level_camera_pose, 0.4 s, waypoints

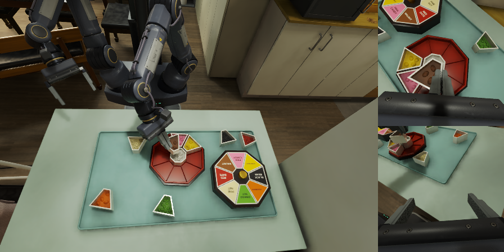R -371 567 475, 50 68 -54, -78 7 -62, 110. L -15 593 290, 45 81 -38, -66 0 -76, 2. Base. Camera 1479, 9 84 53, 99 -10 0
R407642369550568446422507438110 L496648322545581462434500424002 B500500500

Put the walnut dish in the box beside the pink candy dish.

L491651328554581477460500408000
